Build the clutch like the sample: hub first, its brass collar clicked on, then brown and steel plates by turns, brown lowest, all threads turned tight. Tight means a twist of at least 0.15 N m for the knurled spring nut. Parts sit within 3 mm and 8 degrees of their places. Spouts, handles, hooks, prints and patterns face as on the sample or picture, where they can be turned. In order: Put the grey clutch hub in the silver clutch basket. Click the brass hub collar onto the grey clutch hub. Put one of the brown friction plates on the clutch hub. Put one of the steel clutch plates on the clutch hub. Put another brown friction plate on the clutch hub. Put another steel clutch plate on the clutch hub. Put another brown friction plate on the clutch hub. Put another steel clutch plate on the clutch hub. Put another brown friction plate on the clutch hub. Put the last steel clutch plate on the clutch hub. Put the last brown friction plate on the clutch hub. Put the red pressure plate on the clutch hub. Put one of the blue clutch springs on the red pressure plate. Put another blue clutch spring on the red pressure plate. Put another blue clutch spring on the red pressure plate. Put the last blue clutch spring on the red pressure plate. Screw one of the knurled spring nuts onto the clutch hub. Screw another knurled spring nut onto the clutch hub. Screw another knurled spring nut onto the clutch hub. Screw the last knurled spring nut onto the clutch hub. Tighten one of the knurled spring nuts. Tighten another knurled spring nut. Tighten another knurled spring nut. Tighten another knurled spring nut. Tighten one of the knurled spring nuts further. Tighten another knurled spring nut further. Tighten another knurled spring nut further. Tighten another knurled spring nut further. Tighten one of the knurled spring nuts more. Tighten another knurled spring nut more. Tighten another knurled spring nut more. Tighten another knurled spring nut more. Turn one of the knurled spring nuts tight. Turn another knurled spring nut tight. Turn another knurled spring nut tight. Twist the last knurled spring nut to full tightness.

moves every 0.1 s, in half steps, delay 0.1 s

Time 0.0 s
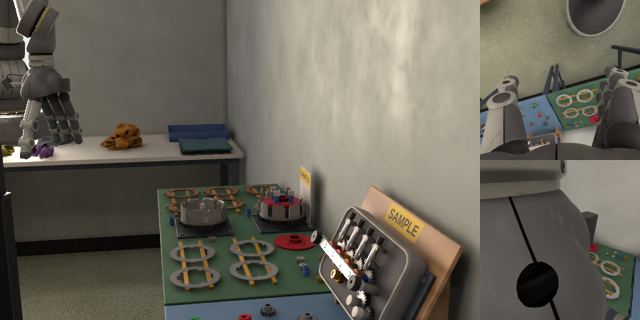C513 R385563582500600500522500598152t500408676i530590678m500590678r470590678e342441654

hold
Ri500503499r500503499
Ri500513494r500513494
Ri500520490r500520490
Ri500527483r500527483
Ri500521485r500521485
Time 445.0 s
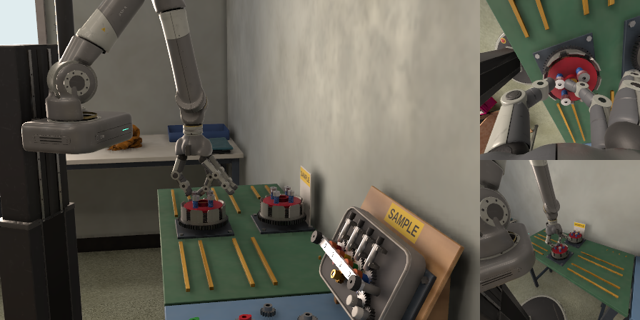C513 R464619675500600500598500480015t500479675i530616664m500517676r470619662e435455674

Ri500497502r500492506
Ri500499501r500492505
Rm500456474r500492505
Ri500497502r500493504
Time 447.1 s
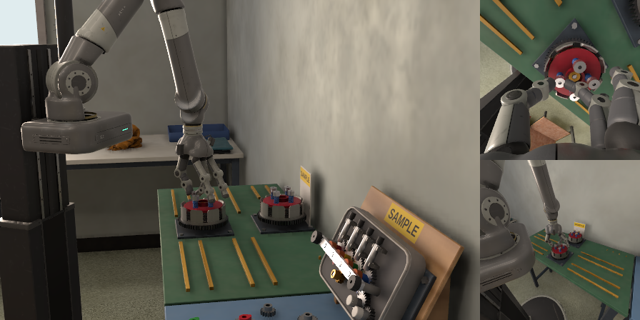C513 R463618675500600500576500435013t500480675i530598675m500517677r470595676e433455678

R502498502500536500500
R502498500500526500500
hold
hold
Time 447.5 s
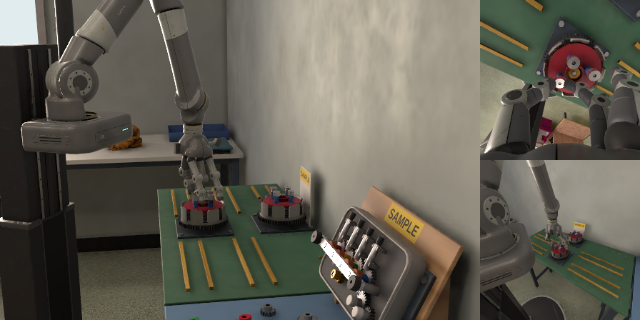C513 R464618675500600500556500417013t500480674i530598675m500517677r470595676e432455681

R502498500500514498500
R502498500500526500500
R502498498500536500500
R502498498500544500500
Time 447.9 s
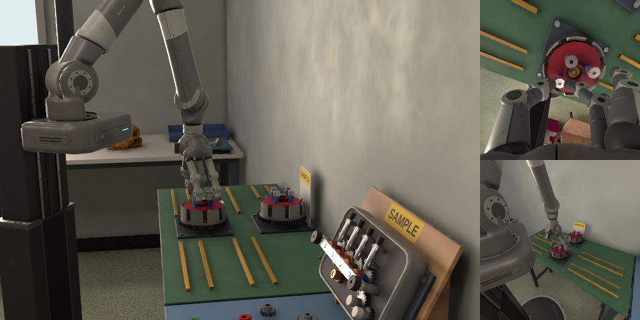C513 R464618675500600500548500412013t500480674i530598675m500517677r470595676e432456682

R500498498500546500500e490506527
R500500498500546500500
R500500498498540500500
R500498498498530500500
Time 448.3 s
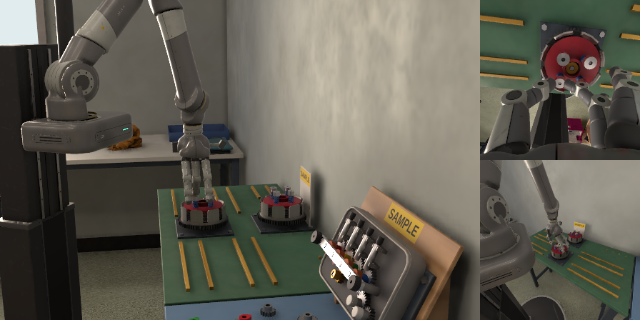C513 R464618675500600501517501401013t500480674i530598675m500517677r470595676e430457686

R502500498500518498500
hold
hold
R502500498
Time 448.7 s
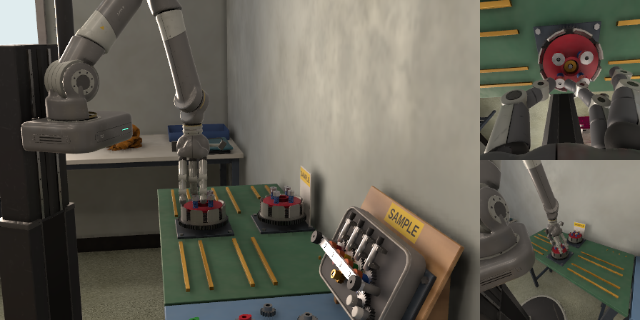C513 R464618675501600500504500400014t500480674i530598675m500517677r470595676e430457687

R502500498498504500500
R502500498500512500500
R502500498500518500500
R502502498500524500500i500499500m500455472
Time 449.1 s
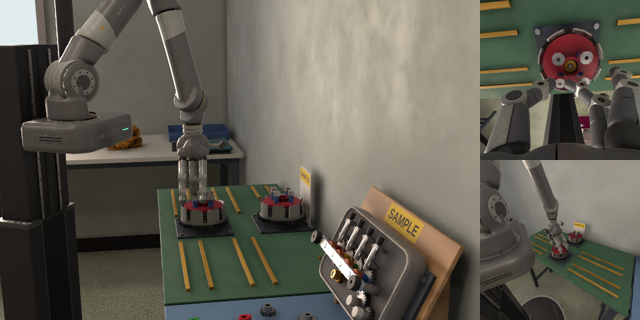C513 R463618675500600500501500400014t500480674i530598675m500517677r470595676e429457688

R504502498500530500500
R506502498498532500500t500529485i500498500m500456472
R508502497498530500500i500497501m500457473
R508502497500526500500
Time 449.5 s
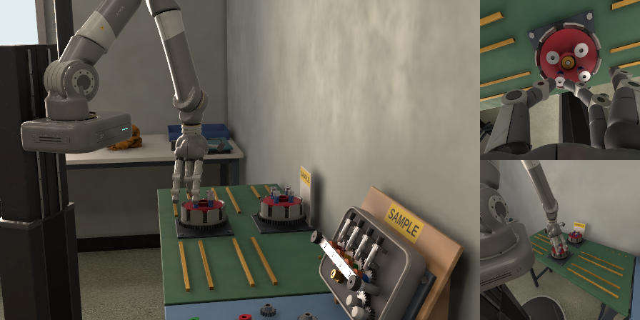C513 R463618676500600500481500402012t500481674i530596676m500516677r470595676e428458691

R508502495500522500500
hold
R510502495498504498500
hold
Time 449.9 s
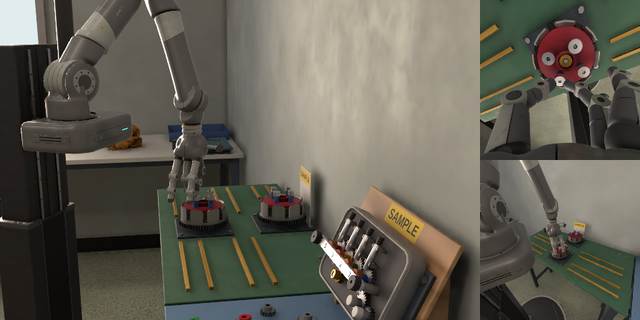C513 R462618676499600501467500405012t500481674i530594676m500516677r470595676e428458693

hold
R510502495500506500500t500515494m500476489
R510502495500510500500t500501500m500499500
R507502493500508498500t500499500m500501500
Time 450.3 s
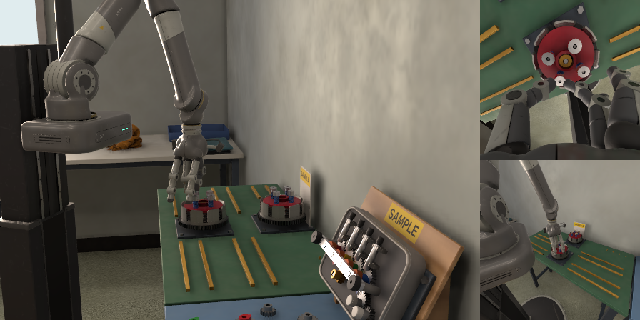C513 R462618676499600500466500406012t500481674i530594676m500516677r470595676e427458693

R508500495498506498500t500498500m500502500
R504498496498502500500t500497499m500502499
R500492498500492500500t500496500i500509496m500506500r500509496
R498486500500468500500t500494501i500517491m500506501r500517491
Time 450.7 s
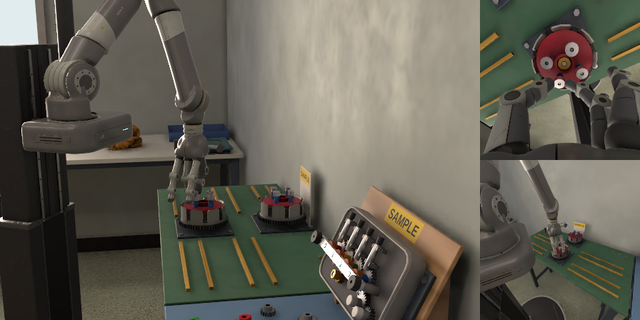C513 R464618675500600500461500408019t500477675i530594676m500519677r470595676e427459694

R498482500500444500500t500496501i500517490m500505501r500521487
R500482500500418500500i500516489r500518487
R502486498500400500500i500514489r500512491
R504494498500394500500i500511492r500508493
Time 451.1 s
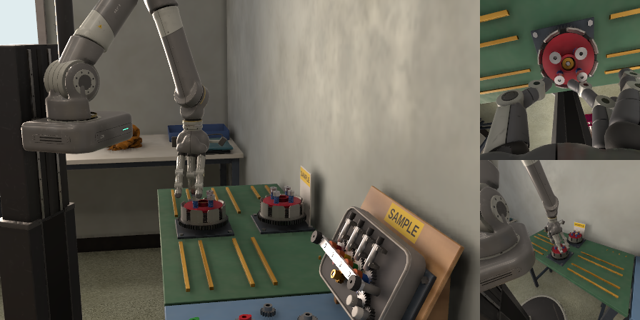C513 R464614675500600500502500400029t500472675i530613666m500525678r470616664e426455688

R508498495500394500500i500507495
R513500493500394500500r500502498
R515500489500394500500i500501499
R519500484500394500500t500503500i500499500m500495499r500504496
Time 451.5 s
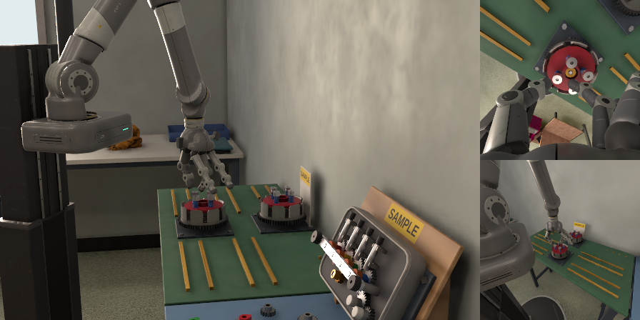C513 R465614674500600500575500434030t500472675i530624657m500525678r470620661e429452678

R523500484500392500500t500501500i500500499m500499500r500504496
R525500484498392500500t500504499i500501499m500493498r500502498
R525498482498394500500t500500501i500503497m500502501
R525498482500394500500i500503497m500502501
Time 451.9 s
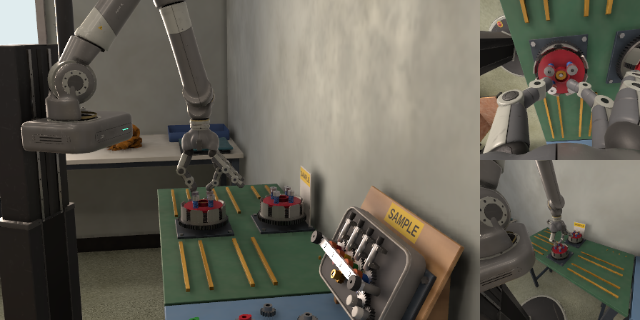C513 R469614671500600500600500502026t500474675i530620661m500523677r470620661e434452669

R523500482500394500500i500505496
R521500484500394500500i500505496e515506463
R517500489500394500500
R511500491500394500500i500503497
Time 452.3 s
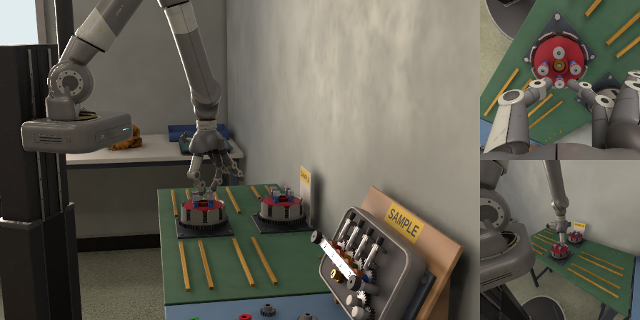C513 R475613667500600500558500582027t500473676i530621660m500524678r470620662e438453659

R507500493500394500500
R504500496498392500500
R500502500498392500500
R498506500500394500500
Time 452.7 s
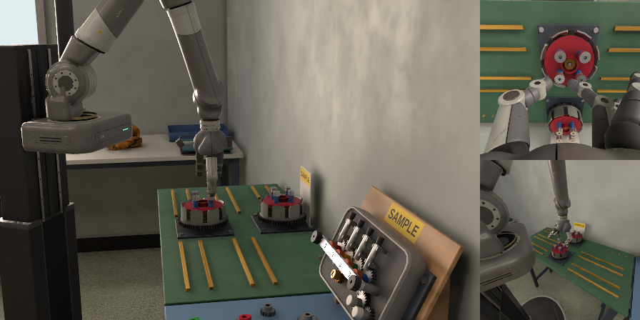C513 R477614666500600500478500598027t500473676i530624657m500524678r470620662e440454650

R500512498500398500500
R500520498500412500500
R500522502500432500500
R500516502500464500500
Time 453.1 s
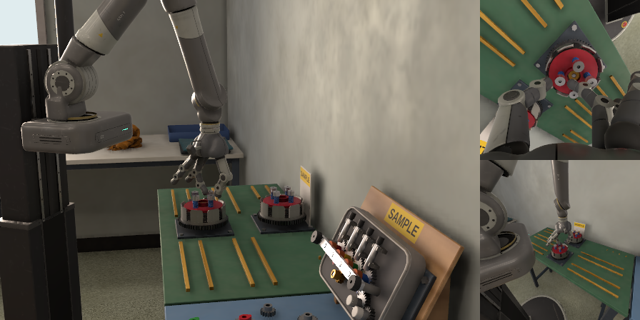C513 R477616665500600500416500555027t500473676i530624657m500524678r470620662e443457643

R500508500
hold
hold
R498500500500500500500
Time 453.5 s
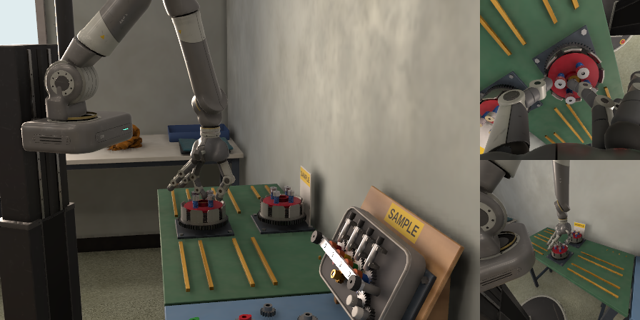C513 R477619666500600500408500540027t500473676i530624657m500524678r470620662e445459643

hold
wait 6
R500502500
hold
R500500500
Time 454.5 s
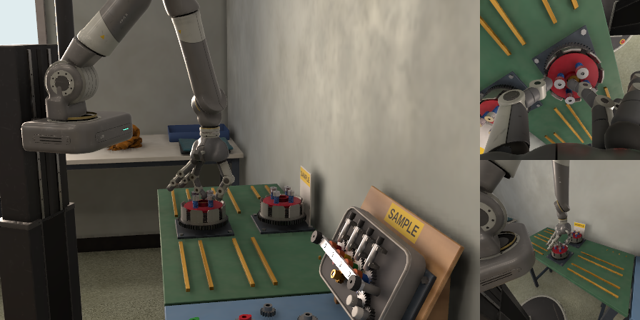C513 R477619666500600500408500540027t500473676i530624657m500524678r470620662e446459643

hold
Rt500505500m500496500r500505495
Rt500506500m500490500
Rt500506500m500494500
Rt500503500m500495500
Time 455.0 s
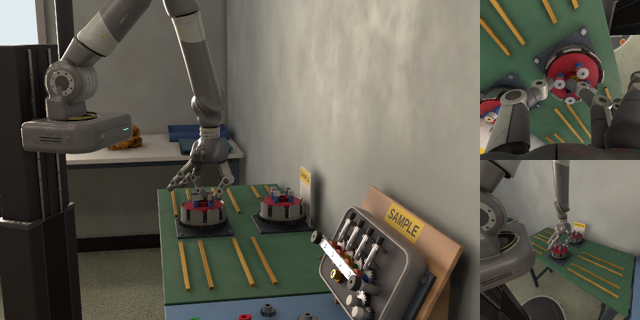C513 R477619666500600500408500540019t500477676i530624657m500519678r470619662e446459643

Rt500507497i500499501m500490496r500505496
Rt500519491i500494505m500472486r500502499
Rt500530485i500493506m500458475r500497502
Rt500531484i500492506m500455472r500492506
Rt500532484i500492506m500454472r500492506
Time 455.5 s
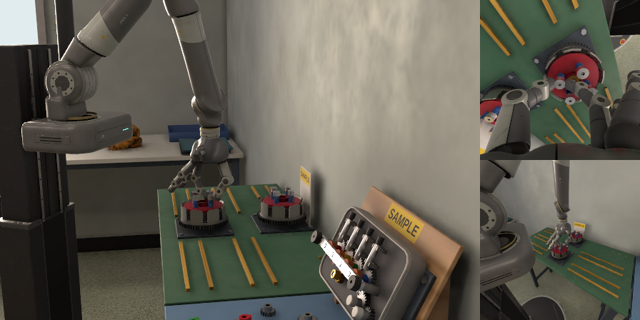C513 R477619666500600500408500540014t500480675i530620661m500517677r470620661e446459643

Ri500492506m500454471r500492506
Ri500492505r500492505
Ri500492505r500492505
Ri500492505r500492505
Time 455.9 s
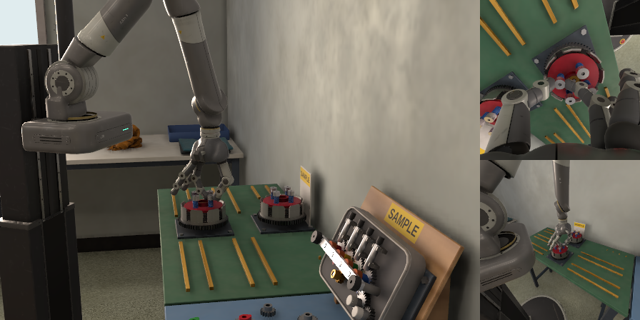C513 R477619666500600500409500540013t500480675i530610668m500517677r470610669e446459643

Ri500492505r500492504
Ri500492504
hold
R500496500i500496502r500495502
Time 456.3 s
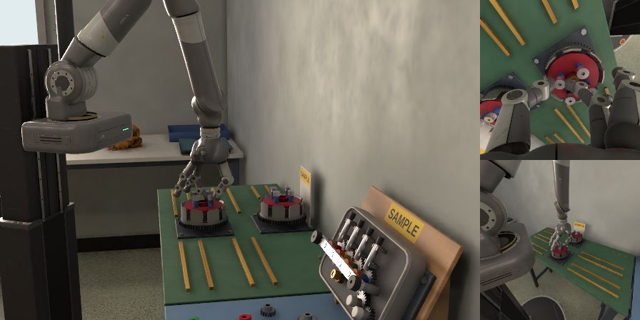C513 R477619666500600500409500540013t500480675i530600674m500517677r470600674e446459643

Ri500496502
hold
hold
R500496500500506498500
R500496500500514500500
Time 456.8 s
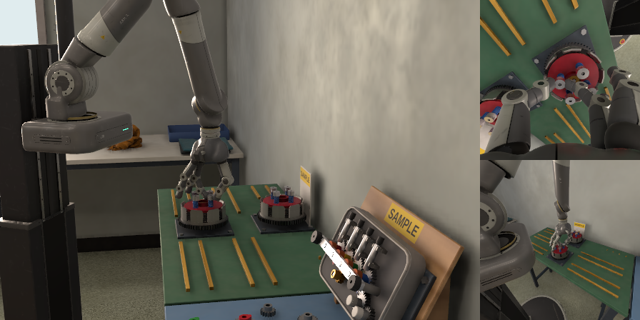C513 R477619666500600500409500540013t500480675i530595676m500517677r470595676e446459643

R500496500500522500500
R500496500500526500500
R498496500500528498500
R498496500500528498500
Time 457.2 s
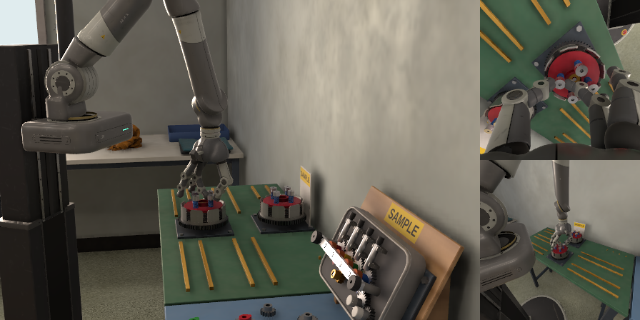C513 R477619666500600500416500554013t500480675i530595677m500517677r470595676e446459644

R500496500500524500500
R500496500500518500500
R500496500500510500500
hold
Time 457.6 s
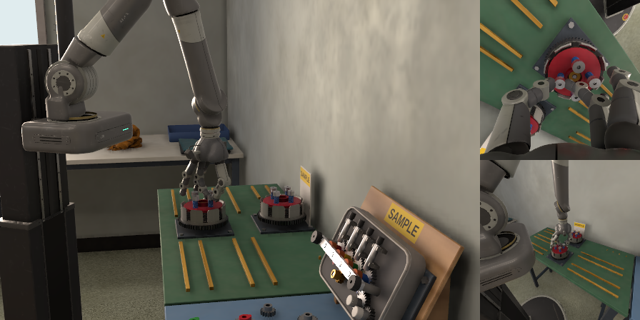C513 R477619666500600500427500568013t500480675i530595677m500517677r470595676e445458646

hold
hold
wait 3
R500494500500508500500
R500494500500514500500e493494513
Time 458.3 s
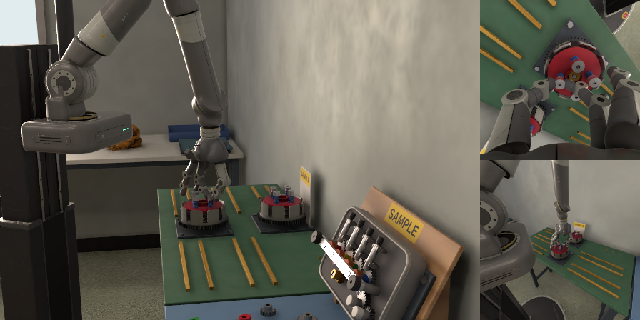C513 R477619666500600500427500569013t500480675i530595677m500517677r470595676e445458646

R500496500500520498500
R500496500500524498500
R500496500500526500500
R500496500500526500500
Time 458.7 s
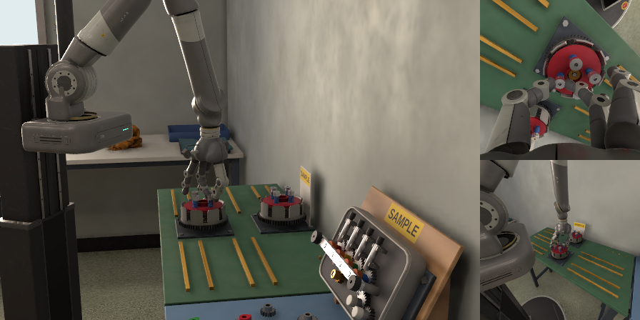C513 R477619666500600500437500578013t500480675i530595677m500517677r470595676e445458648

R500496500500522500500
R498496498500516500500
R496496498500510500500
hold
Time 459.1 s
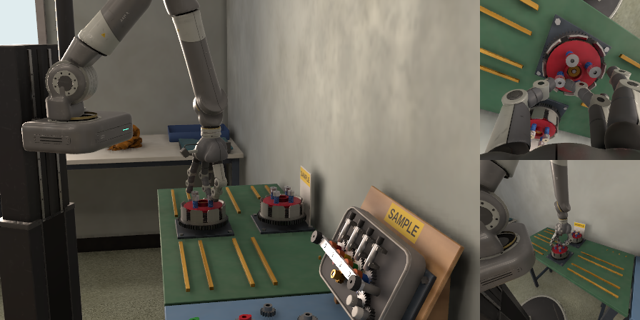C513 R478619666500600501449499586013t500480675i530595677m500517677r470595676e445458649

hold
R494496497498504500500t500516493m500476488
R494496497498508500500t500499500m500500501
R494496497498510500500t500498500m500502500
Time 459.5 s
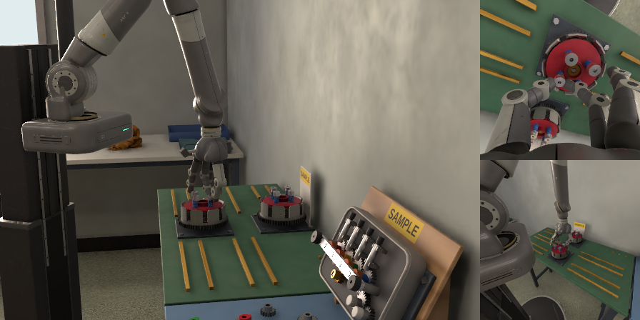C513 R478619666500600501452500588012t500480675i530595677m500516677r470595676e444458649

R494496497500508500500t500498500m500503500
R494496499500504500500t500497499m500503499
Rm500503499
Rt500498500
